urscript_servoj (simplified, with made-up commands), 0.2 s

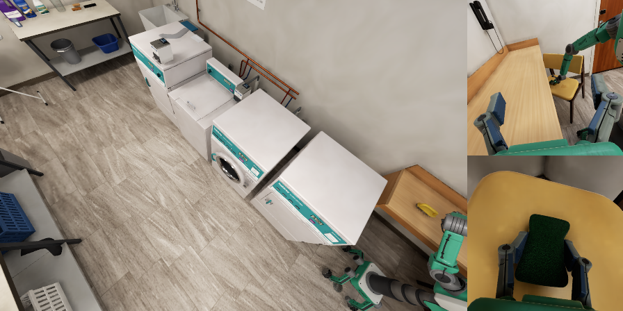R joints 54 49 48 59 -5 39 157, 465 -679 522, 56 -52 -64, -67 -74 0, 53. L joints 154 44 14 115 45 -57 59, 441 186 1181, 3 -99 -15, -100 -3 2, 116. Torso joints 292. Base. Camera -1035 1424 2276, 34 28 -90, 79 -61 11
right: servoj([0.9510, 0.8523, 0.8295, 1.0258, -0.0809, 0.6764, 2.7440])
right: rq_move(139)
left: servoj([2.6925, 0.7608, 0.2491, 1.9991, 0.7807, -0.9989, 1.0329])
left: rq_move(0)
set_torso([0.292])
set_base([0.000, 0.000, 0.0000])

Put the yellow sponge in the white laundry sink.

right: servoj([0.9546, 0.8497, 0.8292, 1.0304, -0.0766, 0.6774, 2.7390])
right: rq_move(141)
